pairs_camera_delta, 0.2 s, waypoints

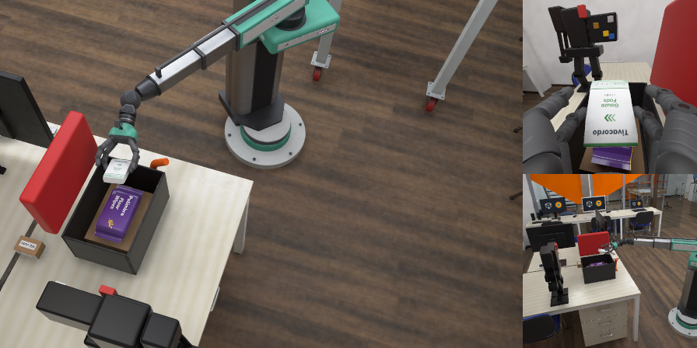R -487 -28 1768, -10 94 -32, -99 -9 4, 104, tips 18 -60 147, 18 60 147, -18 42 149, -18 -42 149. Camera 1870, 7 -48 -87

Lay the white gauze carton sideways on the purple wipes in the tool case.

position x=-16 y=+62 z=+2 rotation rx=+7.6 ry=+3.7 rz=+5.4 grip=+1 thumb thumb_x=+0 thumb_y=+0 thumb_z=+0 index index_x=+0 index_y=+0 index_z=+0 middle middle_x=+0 middle_y=-9 middle_z=+0 ring ring_x=+0 ring_y=+9 ring_z=+0
